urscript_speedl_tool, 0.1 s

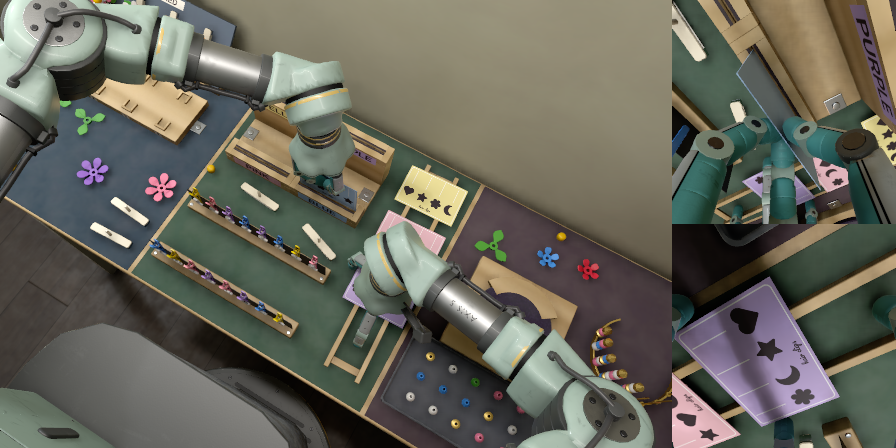R 97 883 199, -1 100 -1, -100 -1 -5, 135, tips 0 -76 147, 65 37 147, -66 38 146. L 7 792 380, 7 100 0, 49 -3 87, 0, tips 0 7 147, 6 -5 146, -6 -5 146. Base. Camera 897, 3 93 36, 100 -3 0

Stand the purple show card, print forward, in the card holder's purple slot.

speedl(in_tool([0.000, 0.000, 0.000, 0.00, 0.00, 0.00]), a=5) # right
rq_move(11) # right
set_thumb([0.000, 0.000, 0.000]) # right
set_index([0.000, 0.000, 0.000]) # right
set_middle([0.000, 0.000, 0.000]) # right
speedl(in_tool([0.017, 0.004, 0.003, 0.00, 0.00, 0.00]), a=5) # left
rq_move(255) # left
set_thumb([0.000, 0.000, 0.000]) # left
set_index([0.000, 0.000, 0.000]) # left
set_middle([0.000, 0.000, 0.000]) # left
set_base([0.000, 0.000, 0.00])
